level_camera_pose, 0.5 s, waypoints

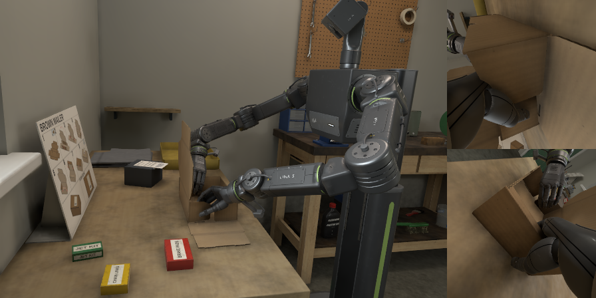R -79 395 1128, -23 97 -10, 25 -4 -97, 30, tips 13 33 105, 18 75 105, 4 76 106, -11 72 102, -24 69 91. L -40 396 903, -77 61 -20, 21 -5 -98, 0, tips 9 -33 104, 19 -45 105, 4 -43 105, -10 -42 101, -24 -41 91. Base. Camera 1221, 1 21 98, 100 -5 0
R480599532477597490525496403030t500500500i500500500m500500500r500500500l500500500 L490599476423561480521495402000t500500500i500500500m500500500r500500500l500500500 B500500500

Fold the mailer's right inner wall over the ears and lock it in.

R480600532476597497522503403000t506537475i499472496m500486498r500492499l501502500 L490602476423560480521494402000t506483494i498510495m500504497l500500501
